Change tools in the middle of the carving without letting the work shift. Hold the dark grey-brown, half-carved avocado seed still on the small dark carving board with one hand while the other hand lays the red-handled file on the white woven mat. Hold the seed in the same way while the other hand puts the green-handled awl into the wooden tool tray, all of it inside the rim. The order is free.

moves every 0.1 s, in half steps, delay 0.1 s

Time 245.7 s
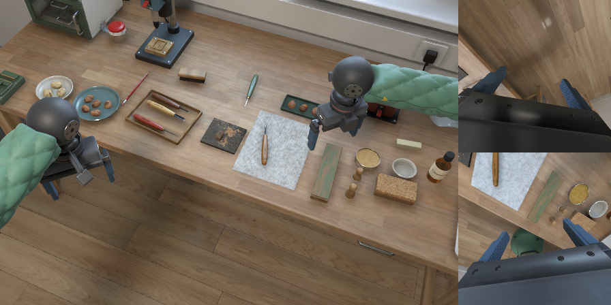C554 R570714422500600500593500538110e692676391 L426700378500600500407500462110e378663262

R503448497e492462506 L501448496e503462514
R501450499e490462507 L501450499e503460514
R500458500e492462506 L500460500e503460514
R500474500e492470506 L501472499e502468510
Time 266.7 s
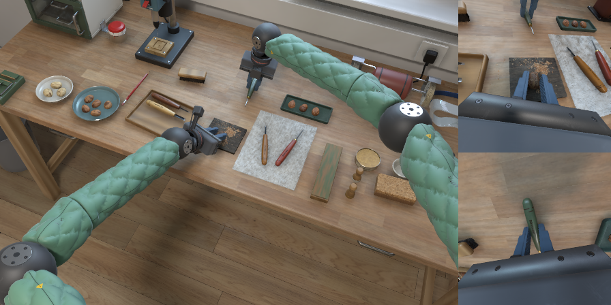C554 R526764515487599504595514471018e607688409 L500760463554557562575500434023e412690322

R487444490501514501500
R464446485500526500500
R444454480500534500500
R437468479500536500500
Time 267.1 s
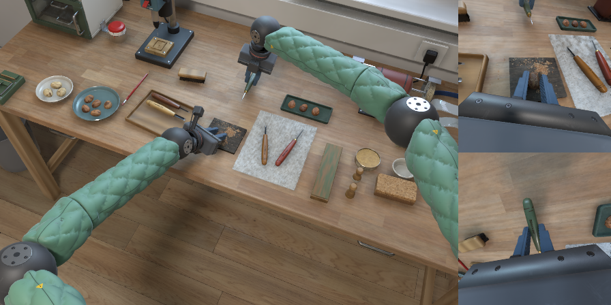C554 R522754513487599505590514460019e606683410 L500760463554557562575500434023e412690322

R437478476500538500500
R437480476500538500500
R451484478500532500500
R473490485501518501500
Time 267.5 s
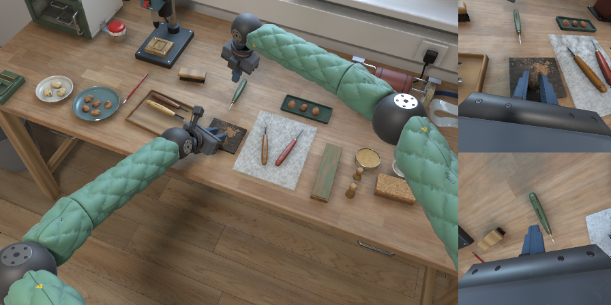C554 R508750509489599508576514437000e599681409 L500760463554557562575500434023e412690323

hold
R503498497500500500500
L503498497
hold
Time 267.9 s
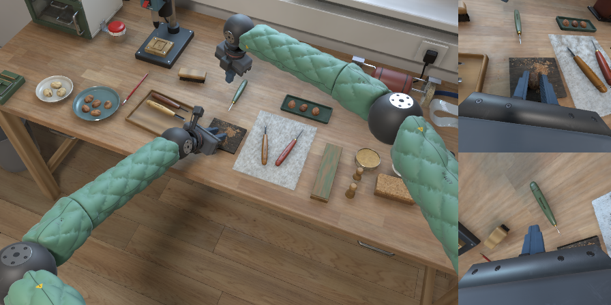C554 R507749508490599509573514433000e598681409 L500760463554557562575500434023e412690322

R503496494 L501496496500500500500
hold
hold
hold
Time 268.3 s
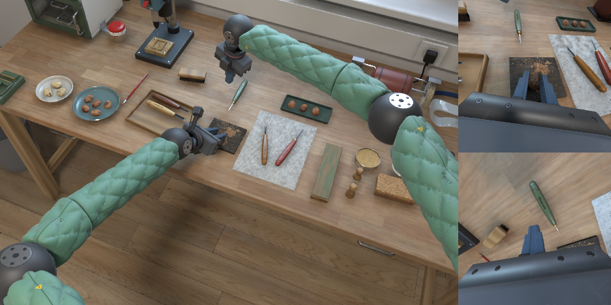C554 R506749508490599509573514433000e599681409 L500760463554557562575500434023e411690322

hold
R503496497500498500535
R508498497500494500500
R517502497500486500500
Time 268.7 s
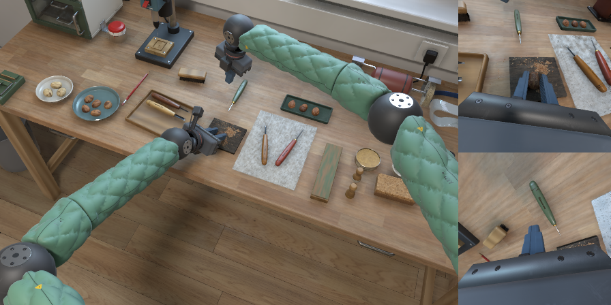C554 R507749508490599509574514434001e599681409 L500760463554557562575500434023e411690322

R527506498500476500500
R534508499501470501500
R535508498501470501500
R532506498500472500500
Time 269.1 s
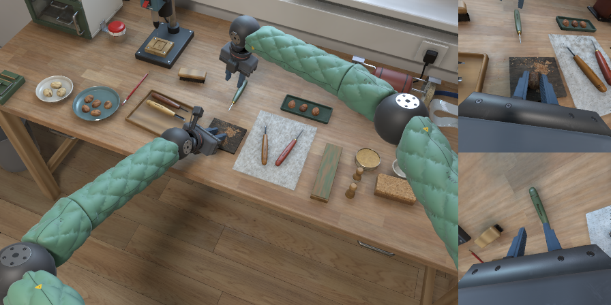C554 R512752508488599508584514448035e606682410 L500760463554557562575500434023e411690322

R524504498500478500500
R516502498500486500500
hold
hold
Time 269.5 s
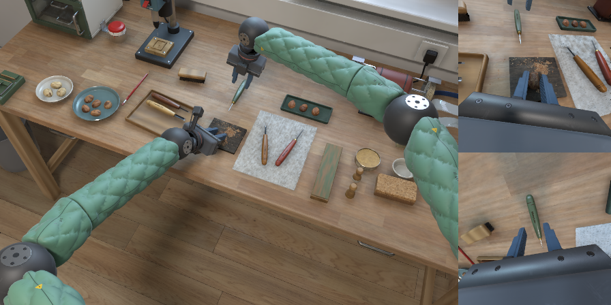C554 R516753508487599506590514459035e608683410 L500760463554557562575500434023e411690322

R501496496500498500500
hold
hold
R500506497
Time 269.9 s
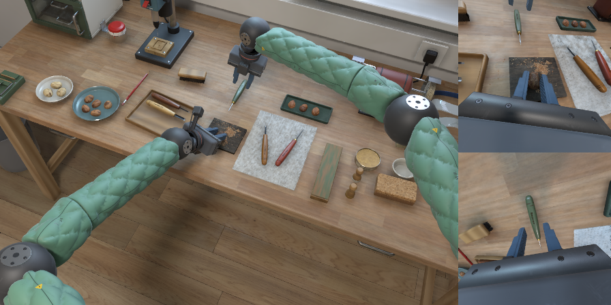C554 R517753508487599505591514461035e609683410 L500760463554557562575500434023e411690322

R497516497
R497522497
R497522497
R498520496
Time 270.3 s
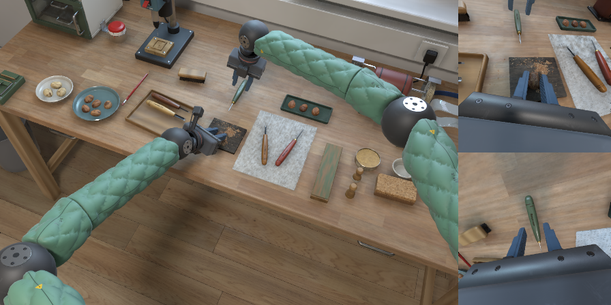C554 R516757508487599505591514461035e607686410 L500760463554557562575500434023e411690322

R497520497
R499516499
R497514497
R500508497
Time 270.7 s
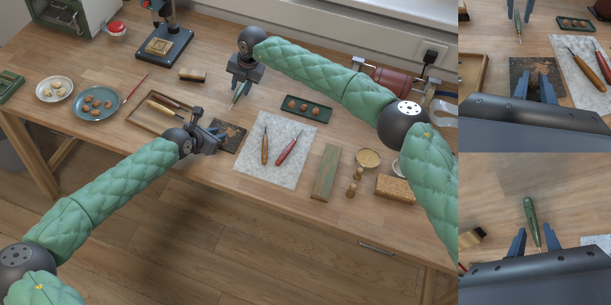C554 R516762508487599505591514461035e605687409 L500760463554557562575500434023e411690322

R500506497
hold
R501498496501500499465
hold
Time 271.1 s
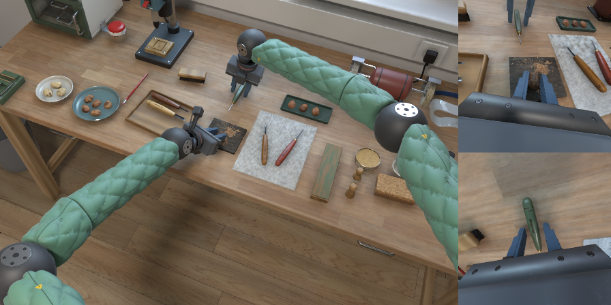C554 R515764508487599505591514461035e604688409 L500760463554557562575500434023e411690322

hold
hold
hold
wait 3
R504476496
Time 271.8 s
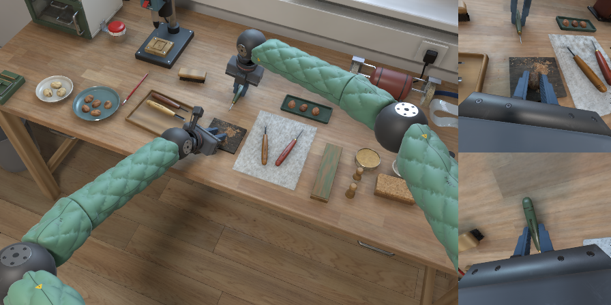C554 R515764508488599506591514461017e604688409 L500760463554557562575500434023e411690322

R503456494500504500500
R486442492501514501500
R463444487499526501500
R447454483500534500500
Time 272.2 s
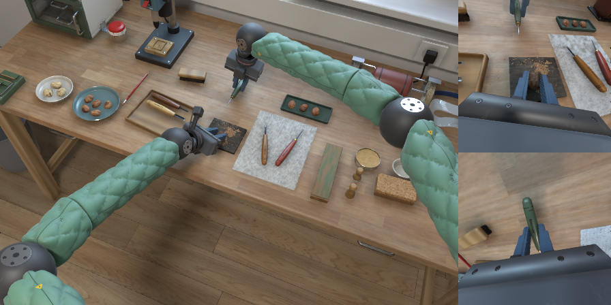C554 R512754507488599507587514452017e605683410 L500760463554557562575500434023e411690322

R443470482500536500500
R442478480500538500500
R443480479500538500500
R444482477503540500500
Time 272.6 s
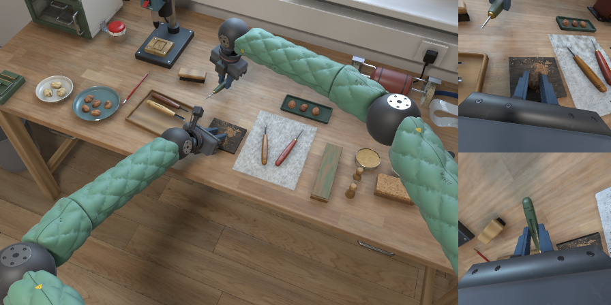C554 R501750505490599509573514433017e598681409 L500760463554557562575500434023e411690322

R446486476503540500500
R448488473500538500500 L503496497
R447490472500538500500
R448490470500538500500
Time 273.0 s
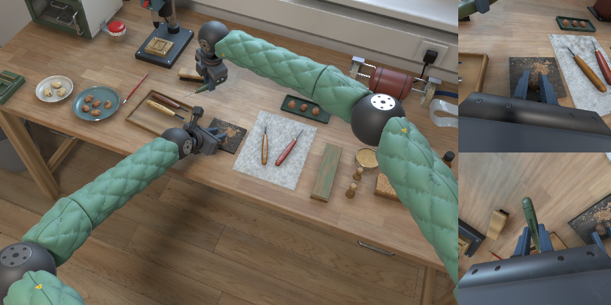C554 R489748500493599512551514415017e588679407 L500760463554557562575500434023e411690322

R450490469500538500500
R450492466501538501500
R454494464501538501500
R454494461500540500500
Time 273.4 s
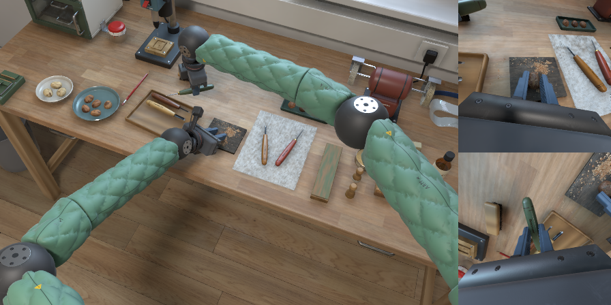C554 R478747494497599514525514404017e579678404 L500760462554557562575500434023e411690322

R455494463500538500500
R455496460500538500500
R458498457500538500500
R458500454500540500500
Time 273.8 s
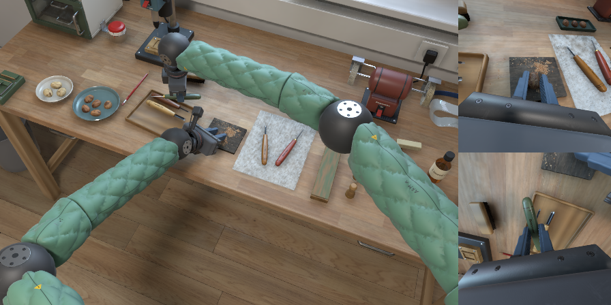C554 R467747485501599514494514401017e567678400 L500760462554557562575500434023e411690322

R458502451501540501500
R462502453501538501500
R465504453499536501500
R469506457499532501500
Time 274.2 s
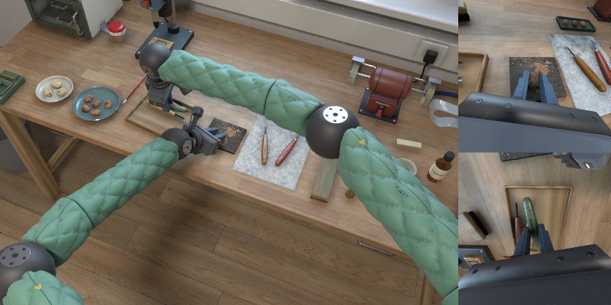C554 R458748476505599513467514407017e560679397 L500760462554557562575500434023e412690322

R472510460500528500500
R484510471500522500500
R490512479500514500500
hold
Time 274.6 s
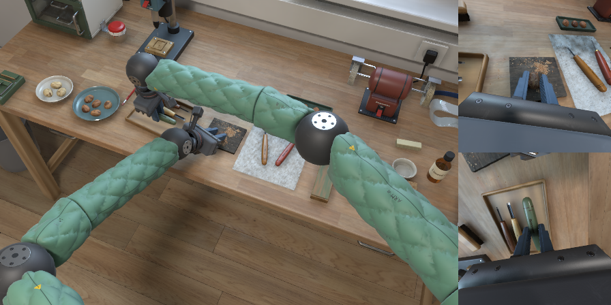C554 R453751470507599512452514413017e555680394 L500760462554557562575500434023e412690322

R503500494
hold
hold
R504506498
